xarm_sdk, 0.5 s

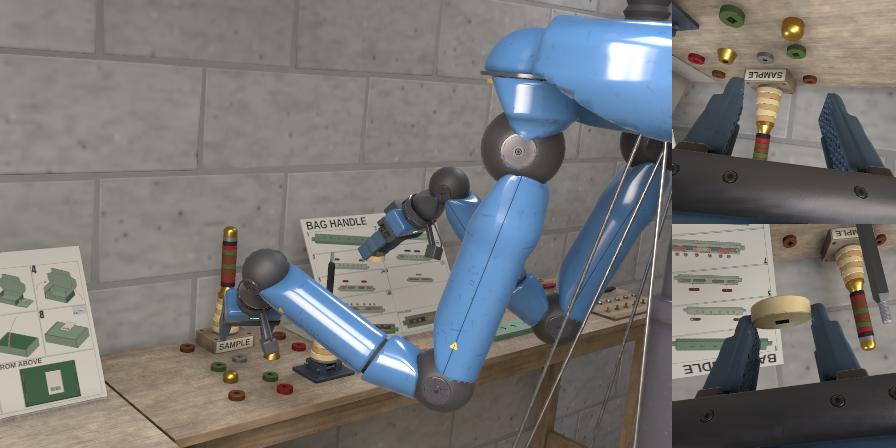R 524 -4 252, 72 4 -69, -6 100 0, 44. L 553 299 129, 62 -36 -70, 50 87 0, 63. Base. Camera -514 1198 622, 68 -71 -20, -71 -70 8
right.set_servo_cartesian([524.3, -4.4, 251.8, 179.9, 46.1, -176.5])
right.set_gripper_position(395)
left.set_servo_cartesian([553.3, 299.4, 129.0, 179.6, 46.0, 149.7])
left.set_gripper_position(573)
base.move(0.0, 0.0, 0.0)

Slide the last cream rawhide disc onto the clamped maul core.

right.set_servo_cartesian([547.7, 77.5, 285.4, 179.5, 46.2, -182.1])
right.set_gripper_position(351)
left.set_servo_cartesian([553.2, 299.5, 129.0, 179.6, 46.0, 149.7])
base.move(0.0, 0.1, 0.0)
